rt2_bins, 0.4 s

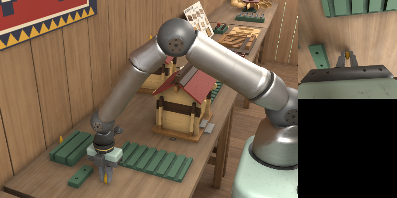R 557 154 27, 0 0 -100, -100 1 0, 15. Base. Camera 73 950 787, 34 -83 -45, -92 -39 1

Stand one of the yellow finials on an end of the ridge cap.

0 123 111 172 128 128 128 255 128 128 128
